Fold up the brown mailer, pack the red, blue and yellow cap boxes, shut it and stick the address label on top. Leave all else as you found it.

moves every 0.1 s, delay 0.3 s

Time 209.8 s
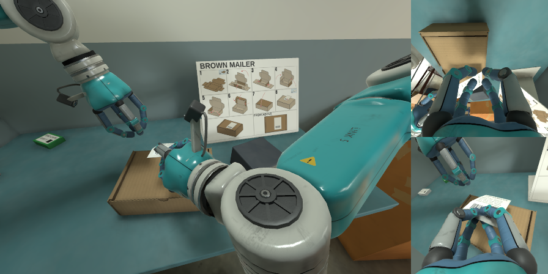C538 R484548302442536573560580508000t500493622i509500622m500506623r493500624e575512298 L458546321529596505428519567018t500516623i515500623m500484623r485500623e390473274 E490538

R501517492t499504498i496498498 L524507495
R501517491t499504498i496498498 L525507495
R501515492t499504498i497498499 L525507495e518504509
R500509494t499504498i497497499 L524508495e519504509
R500502498t499504498i497497499 L523509496
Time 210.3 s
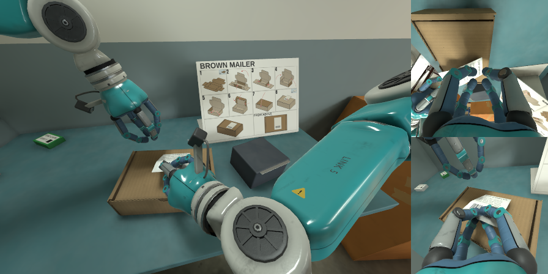C538 R484559300442536573560580508000t500493622i509500623m500506623r493500624e575518294 L468550319529596505428519567018t500516623i515500623m500484623r485500623e397476278 E490538

Rt499504498i497497498 L521513496
Rt499504498i497497498 L519516496
Rt499504498i497497499 L515516497
Rt499504498i497497499 L510513498
Rt499504498i497497499 L505507498
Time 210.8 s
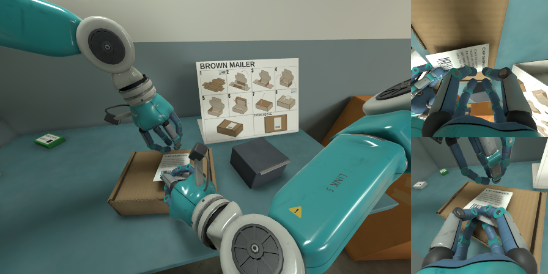C538 R484561299442536573560580508000t500493622i509500622m500506623r493500624e575519292 L482558317529596505428519567018t500516623i515500623m500484623r485500623e407481281 E490538

Ri497497498
Ri497497498
Rt499504498i497497499
Rt499504498i497497499 L500499500
Rt499504498i497497499 L500505500
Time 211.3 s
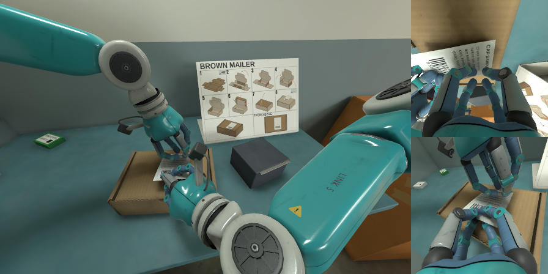C538 R484561299442536573560580508000t500493622i509500622m500506623r493500624e575519292 L483561317529596505428519567018t500516623i515500623m500484623r485500623e409484282 E490538

Rt499504498i497497499 L501511499
Rt499504498i497497499 L500511499
Ri497497498 L500508499
Ri497497498 L500507499
Ri497497498 L500507499
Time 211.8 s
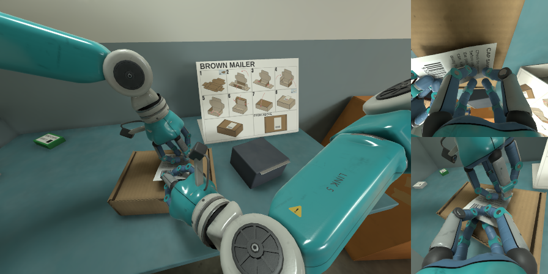C538 R484561299442536573560580508000t500493622i509500623m500506623r493500624e575519292 L483565317529596505428519567018t500516623i515500623m500484623r485500623e410486281 E490538

Ri497497499 Lt500503501
Ri497497499 Lt500505502i503500502
Ri497497499
Rt499504497i497497498 Lt500506503i504500502
Rt500503498i498498499m500493497r507500496 Lt500507503i505500503
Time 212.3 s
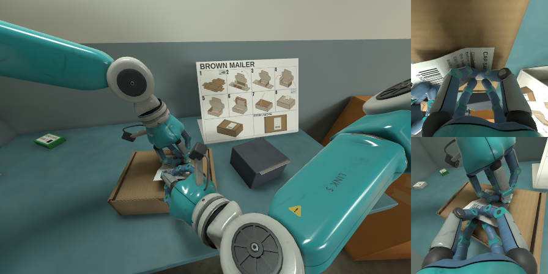C538 R484561299442536573560580508000t500493622i509500623m500506623r493500624e575519292 L483566317529596505428518567014t500512621i513500622m500484623r485500623e411487281 E490538

Rt500501500i499499500m500498499r502500499 Lt500508504
R500498500t500499500i501500500m500501500r499500500 Li506500503
R500497500t500498500i502500500m500502500r498500500 Lt500509504
R500497500t500496500i504500500m500504500r497500500 Lt500510505i507500504
R500497500t500496500i505500500m500505499r496500499
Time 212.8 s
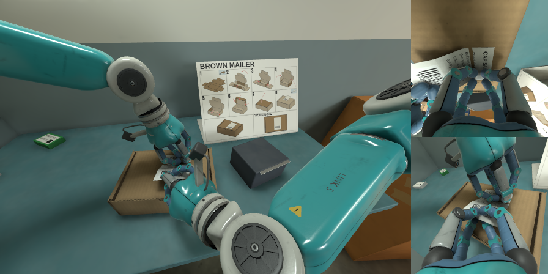C538 R484561299442536573560580508002t500492622i510500623m500507624r491500624e575519293 L483566317529596505428518567015t500512621i513500622m500484623r485500623e411487281 E490538

R501497500t500490500i509500500m500514499r489500499 Lt500511505i508500504
Ri506500500m500515499r491500499 Lt500512505
Rt500494501m500514500 Li508500503
Ri502500501m500510500 Lt500512504i509500503
Lt500513504
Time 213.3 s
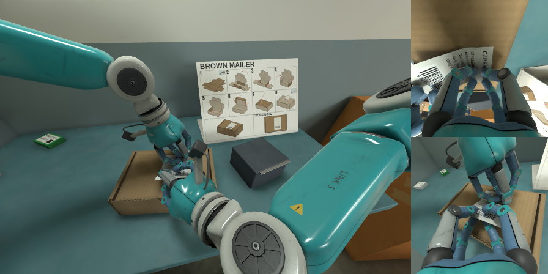C538 R484560299442536573560580508024t500482622i518500623m500518622r482500623e575519293 L484566317529595505428518567016t500513622i514500623m500484623r485500623e411487282 E490538

hold
R500499499m500503501 Lt500513505i510500504
R500499496m500498501 Lt500514505
R500498492m500495501
R501498489 Lt500514505i511500504
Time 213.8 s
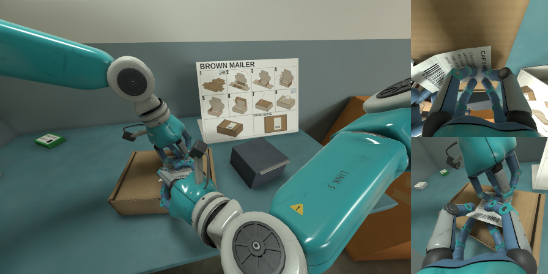C538 R484560299442536573560580508032t500480623i520500623m500526622r480500623e575519293 L484566317529595505428518567016t500514622i514500623m500484623r485500623e411487282 E490538

R501499488m500496500
R501499487e496504497 Lt500515505
R501498486 Li511500504
R502497486 Lt500515505
R504497489 Li512500504
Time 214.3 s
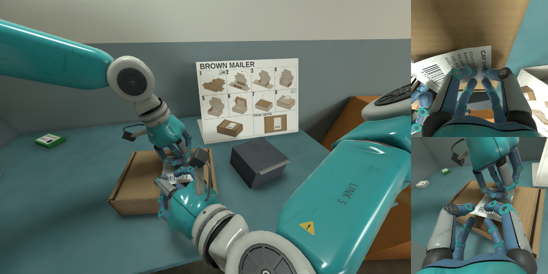C538 R485560293442536573560580508027t500480623i520500623m500520623r480500623e574521291 L484566317529595505428518567017t500514622i515500623m500484623r485500623e411487282 E490538

Lt500515505
R501499499
hold
hold
Li512500504
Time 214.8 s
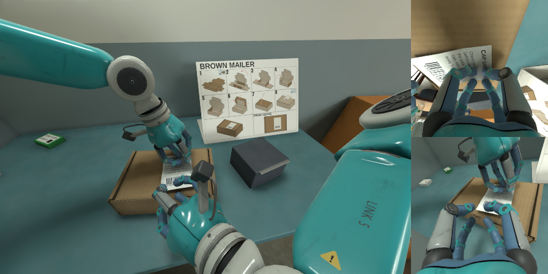C538 R486559288442536573560580508026t500480623i520500623m500520623r480500623e573523290 L484566317529595505428518567017t500515623i515500623m500484623r485500623e411487282 E490538

hold
R499500501
hold
hold
R510495499t500498500i502500500m500502500r498500500 L498501499t500514505i512500504
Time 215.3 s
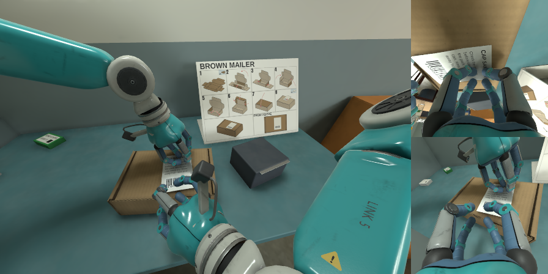C538 R486559288442536573560580508026t500480623i520500623m500520623r480500623e573523290 L484566317529595505428518567017t500515623i515500623m500484623r485500623e411487282 E490538

R522491499t500490500i510500500m500510500r490500500 L498496497
R531488499499499501500t500488500i512500500m500512500r488500500 L499494488t500511503
R535487499 L499495479t500506501i505500501
R538489503500499501500t500496500r495500500 L500499475t500500499i494500498e492496498
R540491508501499501500 L501503476t500491498i490500497
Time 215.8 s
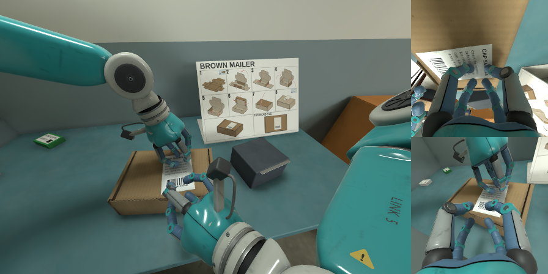C538 R494556288442536573560580508041t500472623i527500623m500527623r473500623e581520291 L484564315529596505428518567028t500526627i525500627m500484623r485500623e409486281 E490538

R541493512500498501500 L501507485t500489497i491500497
R539494514e539469504 L501510494
R534495512500499500500e532472502 L501509498t500495498
R527495509 L500505498i499500500
R515497505 L500500498i501500501
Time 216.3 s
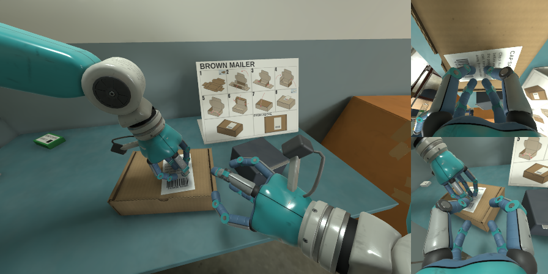C538 R516552292439535571558581510051t500468623i532500623m500532623r468500623e603507294 L484566306529595505428518567018t500516623i516500623m500484623r485500623e407486280 E490538

L500494497
R500499500 L500491493t500502501
L501491490t500502501
L501497488
L501503488
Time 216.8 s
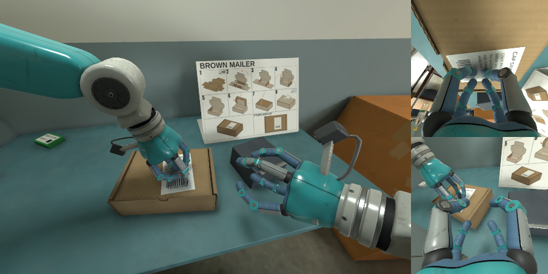C538 R523551295439535571558581510051t500468623i532500623m500532623r468500623e610501293 L484564304529596505428519567017t500515623i515500623m500484623r485500623e406485280 E490538

L500508492
L500510497
L500506499
L500505498
hold
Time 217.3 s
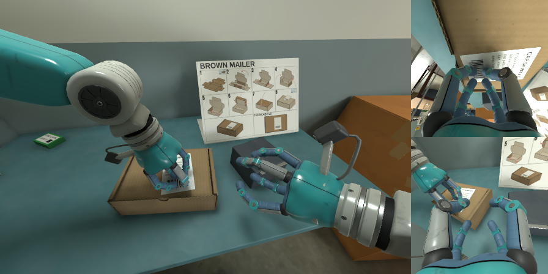C538 R523551295439535571558581510051t500468623i532500623m500532623r468500623e610501294 L484566301529595505428518567016t500514622i515500623m500484623r485500623e405487280 E490538

Li502500501
Lt500503502
hold
Lt500504502i503500501
L501506498
Lt500505503i503500502
L500507498i504500502
hold
Lt500506503i504500502
hold
Lt500507504i505500503
hold
L501506498t500512504i510500503m500496500r495500500
L501496498499501500500t500523503i521500502m500487500r487500500
L498483498t500534501i533500500m500480500r479500500
L486470501t500532498i525500498m500483500
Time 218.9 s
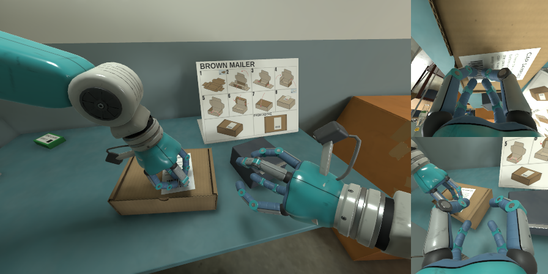C538 R523551295439535571558581510051t500468623i532500623m500532623r468500623e610501294 L484566301529596506428518567017t500514622i514500623m500484623r484500623e406487280 E490538

L474464500t500508498i508500499
L461468500t500494499i497500499e465473486
L452474502t500490500e461473480
L449478502i496500500
L449479501t500497500
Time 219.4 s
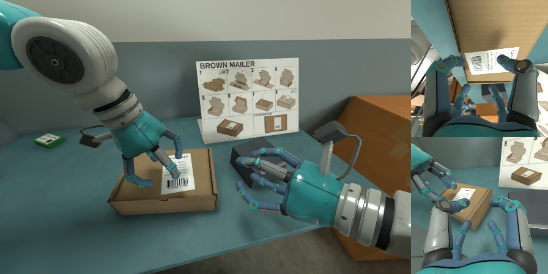C538 R523551295439535571558581510051t500468623i532500623m500532623r468500623e610501293 L471551300529596505428518567064t500541623i539500623m500464623r464500623e394476276 E490538

L456481501
L465485501
L481492500
L494497500
hold
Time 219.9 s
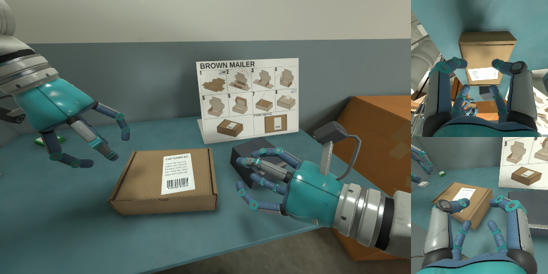C538 R523551295439535571558581510051t500468623i532500623m500532623r468500623e610501293 L447542301529596505428518567060t500537623i537500623m500464623r463500623e376466262 E490538

hold
hold
hold
hold
hold
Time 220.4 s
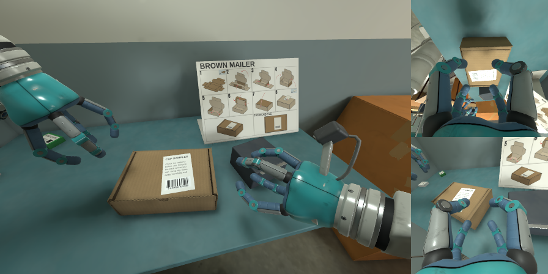C538 R523551295439535571558581510051t500468623i532500623m500532623r468500623e610501293 L447542301529596505429518567060t500537623i537500623m500464623r463500623e376465261 E490538

hold
hold
hold
hold
hold
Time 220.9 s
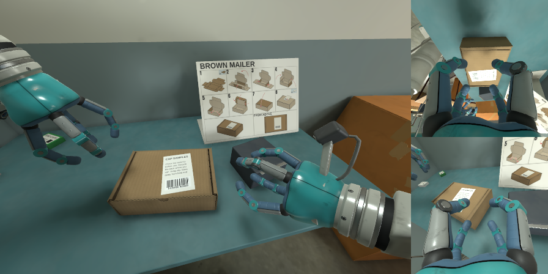C538 R523551295439535571558581510051t500468623i532500623m500532623r468500623e610501293 L447542301529596505429518567060t500537623i537500623m500464623r463500623e376465261 E490538

done
